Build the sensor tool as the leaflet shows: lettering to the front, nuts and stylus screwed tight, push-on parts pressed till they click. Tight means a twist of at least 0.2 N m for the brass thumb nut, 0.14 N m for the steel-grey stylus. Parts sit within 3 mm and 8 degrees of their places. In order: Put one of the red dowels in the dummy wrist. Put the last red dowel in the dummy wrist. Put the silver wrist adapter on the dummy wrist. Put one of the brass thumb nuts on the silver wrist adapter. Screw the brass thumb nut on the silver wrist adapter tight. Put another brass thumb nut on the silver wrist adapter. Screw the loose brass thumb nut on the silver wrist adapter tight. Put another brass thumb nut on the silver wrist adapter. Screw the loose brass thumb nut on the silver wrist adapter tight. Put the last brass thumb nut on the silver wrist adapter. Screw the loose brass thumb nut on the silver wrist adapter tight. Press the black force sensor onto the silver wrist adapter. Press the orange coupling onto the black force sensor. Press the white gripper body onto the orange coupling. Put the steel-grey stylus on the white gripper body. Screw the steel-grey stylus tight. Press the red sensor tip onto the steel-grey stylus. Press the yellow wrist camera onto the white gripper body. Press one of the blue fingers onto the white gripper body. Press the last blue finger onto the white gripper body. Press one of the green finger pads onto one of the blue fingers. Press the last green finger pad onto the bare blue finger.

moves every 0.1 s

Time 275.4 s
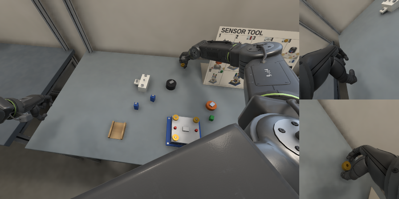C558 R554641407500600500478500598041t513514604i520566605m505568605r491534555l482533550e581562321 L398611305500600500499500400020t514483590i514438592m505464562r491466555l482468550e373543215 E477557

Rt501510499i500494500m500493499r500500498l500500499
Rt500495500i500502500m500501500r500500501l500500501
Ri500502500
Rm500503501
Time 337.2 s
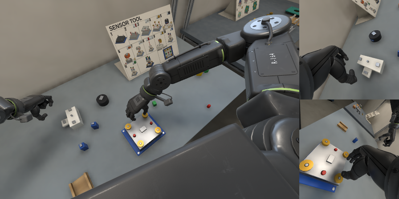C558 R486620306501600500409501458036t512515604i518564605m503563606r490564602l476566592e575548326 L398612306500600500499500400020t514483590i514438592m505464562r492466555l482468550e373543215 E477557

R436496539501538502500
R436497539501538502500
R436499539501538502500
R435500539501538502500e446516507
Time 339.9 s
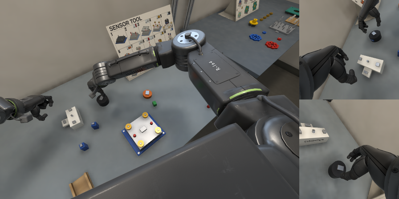C558 R438624337500600500415500553047t512509605i518570606m504568606r489558600l477563592e530558328 L398612305500600500499500400020t514483590i514438592m505464562r492466555l482468550e373543215 E477557

Rt501480498i501516499m502521500r502475462l505468466
Ri501511498m501515499r502487468l504480463
Rl502494475
Rl500501489
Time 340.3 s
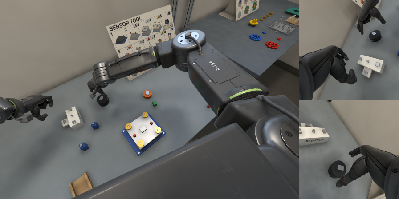C558 R438625337500600500415500553081t513490603i520588605m505589606r492533560l483532554e530558328 L398612305500600500499500400020t514483590i514438592m505464562r491466555l482468550e373543215 E477557

Rr500500498
Rr500500498l500501497
R501504499t500507502i500495501m500495500r500501496
R501513499i500495501l500500499
R500522498500500501500t499506501i500496500
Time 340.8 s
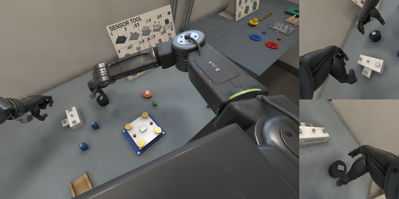C558 R438626337500600500415500553078t513494605i519582606m505586605r492534556l482533550e530559328 L398612305500600500499500400020t514483590i514438592m505464562r492466555l482468550e373543215 E477557

R500529498i501500499m500496500
R500530499i501502499
R501527499i501503499
R501520499i500504498
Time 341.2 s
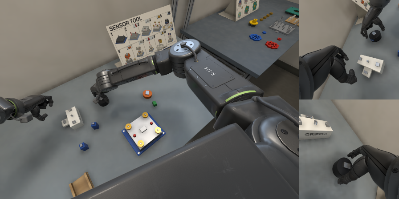C558 R437635336500600500415500553072t512497605i520579607m505582605r492534555l482533550e529565327 L398612305500600500499500400020t514483590i514438592m505464562r492466555l482468550e373543215 E477557

Ri500504498
R502505499t500504501i500507499m500499500
Rt500509501i500504499m500496500r500500498l500500498
Rt500499500i500502499m501500500r500499500l500499500
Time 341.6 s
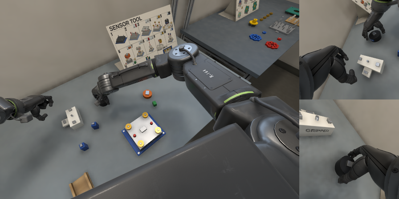C558 R437638336500600500415500553072t512498605i520582606m505582605r492534555l482533550e528567326 L398612305500600500499500400020t514483590i514438592m505464562r492466555l482468550e373543215 E477557

Rt500499500i500502500m501500500l500500501
Rt500495499i500499499m500502500r500500501l500500501
Rt500502499i500498499m500495499
Rm500496500
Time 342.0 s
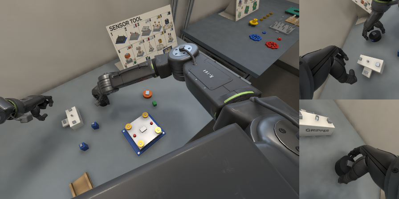C558 R437638336500600500415500553070t512498605i520582606m505581605r492534555l482533550e528567326 L398612305500600500499500400020t514483590i514438592m505464562r492466555l482468550e373543215 E477557

Rt500504500i500496500m500495500
Rt500505500i500495500m500495500
R501499500500499500500t500505500i500494500m500495500
Rt500505500i500495500m500495500
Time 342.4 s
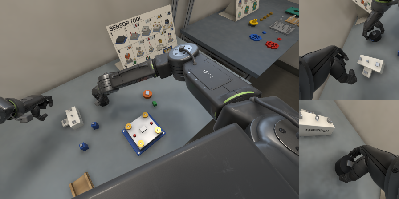C558 R437638336500600500415500553059t512504605i520576605m505574605r492534555l482533550e528567326 L398612305500600500499500400020t514483590i514438592m505464562r492466555l482468550e373543215 E477557

R501499499500500500500t500505500i500495500m500495500
Rt500499500i500495500m500495500
Ri500495500m500501500
Rt500501500i501500500m500499500
Rt501512500i500497500m500496499r500500499l500500499
Rt501522498i499493499m500491498r500500498l501500498
Rt502527496i499488499m500488497
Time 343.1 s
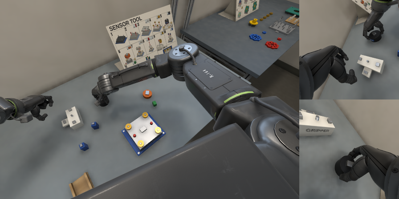C558 R437638336500600500415500553052t513506605i520571605m505571605r492534554l482533549e528567326 L398612305500600500499500400020t514483590i514438592m505464562r491466555l482468550e373543215 E477557

R503495498500497500500i499488499r500500498l501500498e501493502
R507486495500492500500t501526496i499486499m500486498r500500498l501500498e507487505
R517477488500480500500t501525496r500500498e519475510
R530471478500465500500r500500498l500500498e532466512
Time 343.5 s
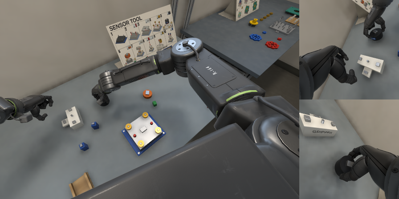C558 R440634334500600500409500542051t513507605i520570605m506571605r492534552l483533547e531564327 L398612305500600500499500400020t514483590i514438592m505464562r492466555l482468550e374542215 E477557

R542469469500451500500e539458512
R549469464500442500500r500500498l500500498
R552472462499438500500
R551473461499437501500m499487497r500500498l500500498
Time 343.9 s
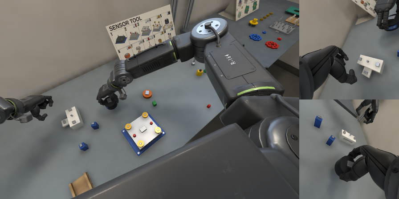C558 R454625324501600501401501484051t513507605i520570605m506571605r492533550l482533545e543552331 L398612305500600500499500400020t514483590i514438592m505464562r491466555l482468550e373543215 E477557

R551475459498436501500
R551477459498435501500
R552480459497434501500r499501499l500501499e519510498
R552482459498434500500e509504499
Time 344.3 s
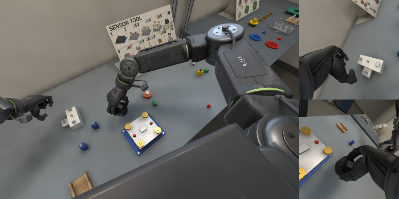C558 R470619312500600501434501425051t513507605i520570605m505571605r492534548l482533544e554555330 L398612305500600500499500400020t514483590i514438592m505464562r491466555l482468550e373543215 E477557

R552485459498435500500e503499500
R552488459498435499500e496493501
R550495461498438499500t501526496i499487499r500501499l500501500e487483502
R546505464499443498500e479475503
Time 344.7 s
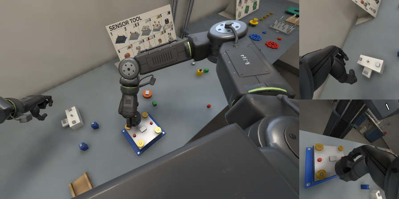C558 R484616301499600500488500401051t513507605i520570605m505571605r491534548l482534543e555553331 L398612305500600500499500400020t514483590i514438592m505464562r492466555l482468550e373543215 E477557

R536513473499455499500e477479503
R524518483499471498500e480489502
R513517491
R506511496500494499500
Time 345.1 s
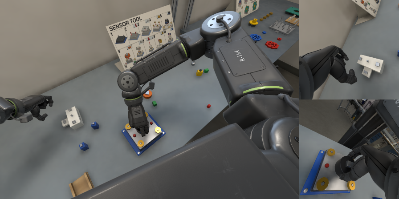C558 R493621294501600499528499404051t512507605i520570605m505571605r491535547l482535543e549548331 L398612305500600500499500400020t514483590i514438592m505464562r492466555l482468550e373543216 E477557

hold
R502501499
hold
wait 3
R501501499
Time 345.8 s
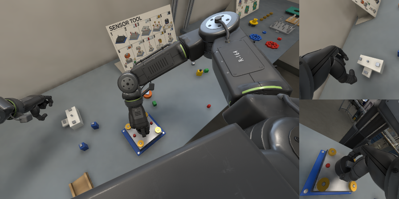C558 R493622294501600500529499404051t512507605i520570605m505571605r491535547l482535543e548549331 L398612305500600500499500400020t514483590i514438592m505464562r492466555l482468550e373543215 E477557

R501502499499500501500
R501503499
R501503499
R501503499
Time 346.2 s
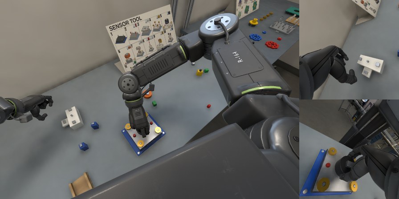C558 R493623294500600499529499404051t512507605i520570605m505571605r491535547l482535543e548550331 L398612305500600500499500400020t514483590i514438592m505464562r492466555l482468550e373543215 E477557

R501503499
R501503499
hold
hold
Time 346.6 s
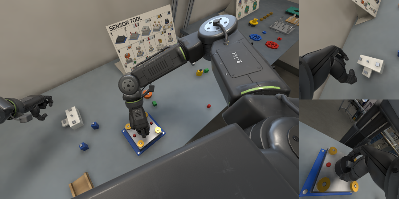C558 R493625294500600499529499404051t512507605i520570605m505571605r491535547l482535543e548550331 L398612305500600500499500400020t514483590i514438592m505464562r492466555l482468550e373543215 E477557

hold
R501500499
hold
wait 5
R501502499
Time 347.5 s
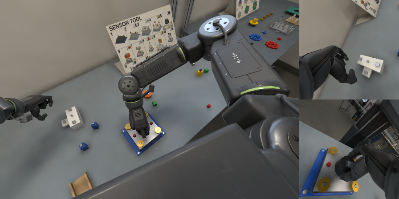C558 R493625293500600499529499404051t512507605i520570605m505571605r491535547l482535543e548550331 L398612305500600500499500400020t514483590i514438592m505464562r492466555l482468550e373543215 E477557

R501505499
R501507499
R501507499
R501506499
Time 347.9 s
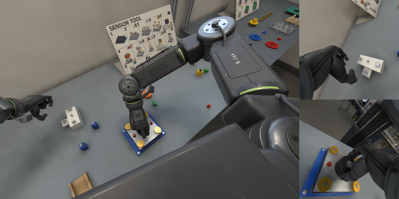C558 R493626294500600499529499404051t512507605i520570605m505570605r491535547l482535543e548551331 L398612305500600500499500400020t514483590i514438592m505464562r492466555l482468550e373543215 E477557

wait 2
R501503499t500520498i499491499m500491499r500501499
R501501499t500507500i500497500m500497500r500501500
Rt500499500i500501500m500501500r500499500
R500499500t500499500i500502500r500499500
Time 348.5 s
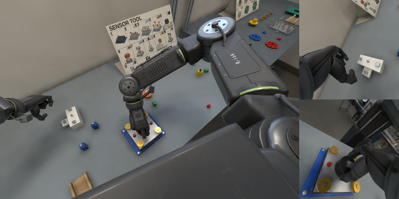C558 R493626294500600499529499404053t512504604i520570605m505570605r492536547l482535543e548552331 L398612306500600500499500400020t514483590i514438592m505464562r492466555l482468550e373543216 E477557

R501491500t500499500i500502500m500502500
R501482500t500498500i500503500m500502500e502487501
R501474502500501500500t500495500i500507500m500506500r500500501l500500501e503482500
R502472506500504500500t500494500i500509500m500509500r500499503l500499503e505476499
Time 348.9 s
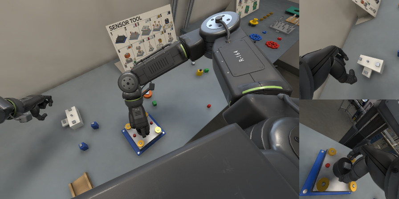C558 R493621294500600499529499404062t512501604i520576605m505575605r492535548l482535544e549549331 L398611305500600500499500400020t514483590i514438592m505464562r491466555l482468550e373543215 E477557

R503475520500511500500m500507500e513476499 Le501500503
R504481536500520500500t500498500r500499506l501498503e524481497
R504487552500528500500l501499503e531491497
R505494562500534500500e532498496
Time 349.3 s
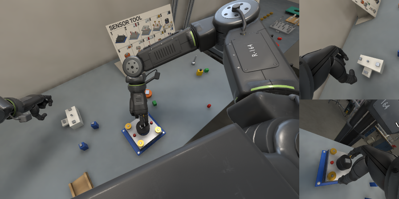C558 R494615305500600499508499400071t512497604i520581605m505580605r492533554l482533548e555542331 L398611306500600500499500400020t514483590i514438592m505464562r492466555l482468550e373543215 E477557

R506499567501537500500e529503496
R507504569501538500500r500500501l500500502
R506508568501538500500r500500501
R506512568501537500500
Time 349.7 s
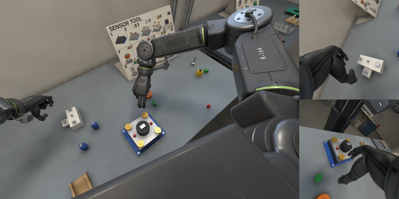C558 R495617326500600499467498405071t512497604i520581605m505580605r492533555l482533550e564544329 L398612305500600500499500400020t514483590i514438592m505464562r492466555l482468550e373543215 E477557

R506519565501536500500
R506525560501533499500
R505529546501526499500
R503529532502518500500
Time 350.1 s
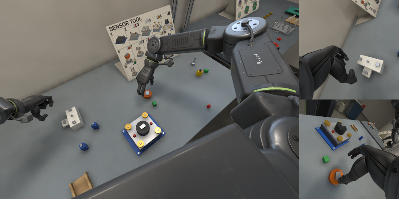C558 R496624344500600498438499422071t512497604i520581605m505580605r492533555l482533550e565550329 L398612305500600500499500400020t514483590i514438592m505464562r492466555l482468550e373543215 E477557

R502522517
hold
hold
hold
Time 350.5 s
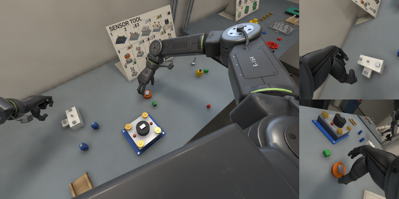C558 R496629348500600500433500425071t512497604i520581605m505580605r492533555l482533550e565554329 L398612305500600500499500400020t514483590i514438592m505464562r492466555l482468550e373543215 E477557

hold
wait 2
R500508499e493502502
R500516500
R500525500500500499500
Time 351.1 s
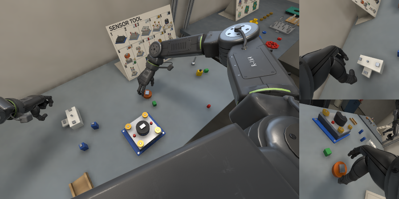C558 R496631348500600500434500425071t512497604i520581605m505580605r492533555l482533550e564554329 L398612305500600500499500400020t514483590i514438592m505464562r492466555l482468550e373543215 E477557

R500527500
R501526499
R501521499
R501514499
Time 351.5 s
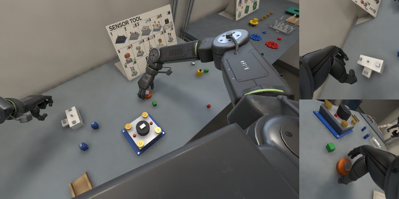C558 R496638348501600500433500425071t512497604i520581605m505580605r492533555l482533550e561558329 L398612305500600500499500400020t514483590i514438592m505464562r492466555l482468550e373543215 E477557

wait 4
R501499499
Rt500503500i500497500m500497500
Rt500505500i500495500m500495500
Rt500505500m500495500
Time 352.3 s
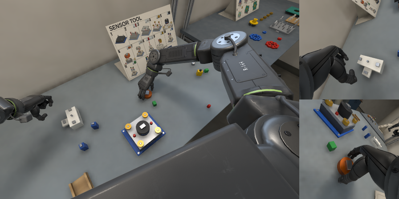C558 R496640348501600500433500425066t512500604i520578605m505578605r492533555l482533550e561560329 L398612305500600500499500400020t514483590i514438592m505464562r492466555l482468550e373543215 E477557

Rt500505500i500495500m500495500
Rt500505500i500495500m500495500
Rt500505500i500495500m500495500
Rt500505500i500495500m500495500
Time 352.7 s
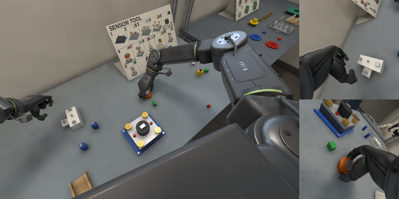C558 R496640348501600500433500425054t513506604i520572605m505572605r492533555l482533550e561560329 L398612305500600500499500400020t514483590i514438592m505464562r491466555l482468550e373543215 E477557

Rt500505500i500495500m500495500
Rt500505500i500495500m500495500
Rt500499500i500495500m500498500
Rt500504500i499498500
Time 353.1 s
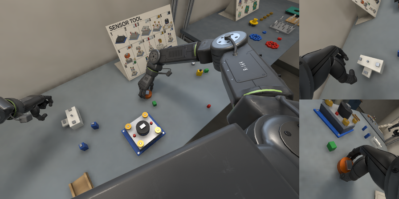C558 R496640348501600500433500425049t512507604i520568606m505568605r492533555l482533550e561560329 L398612305500600500499500400020t514483590i514438592m505464562r492466555l482468550e373543215 E477557

Rt501515499i499494500m500494499r500501498l500500499
Rt502525496i499491499m500490498r500500497l501500498
R501498499t502526495i499489498m500489497
R500490495500499500500t502526495i499487498m500487497r500500498l501500498
R500480490500496501500t501525495i499486498r500500498l501500498
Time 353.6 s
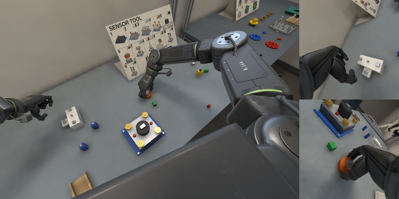C558 R496640348501600500433500425045t513510604i520568605m505568605r492534553l483533548e561559329 L398612305500600500499500400020t514483590i514438592m505464562r491466555l482468550e373543215 E477557

R499469476500491501500r500500498e509481501
R498462463499486501500r500500498l500500498e511476500
R497459450499481500500e509473500
R497460443498478500500i498487498r500500498l500500498e506475500
